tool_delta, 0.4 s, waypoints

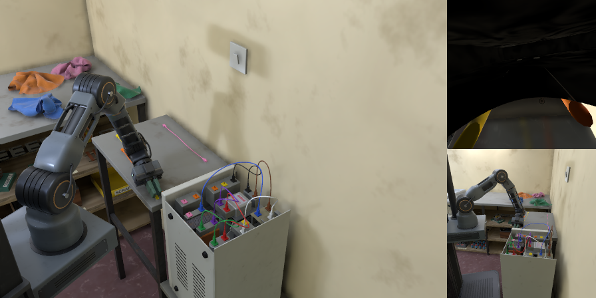R -225 945 1168, 45 48 -75, 85 1 53, 9. Camera 968, 0 55 84, 100 -1 0

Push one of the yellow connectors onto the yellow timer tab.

R480504490499502504491
